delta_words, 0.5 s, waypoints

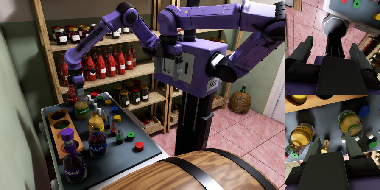R -339 477 893, 0 100 0, -52 0 85, 60. L 98 284 721, 0 100 0, -66 0 75, 94. Base. Camera 1522, 0 47 88, 100 0 0

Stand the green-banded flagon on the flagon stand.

R left 25 down 4 away 60 tipaway 0 L away 1 tipaway 0 B500500500
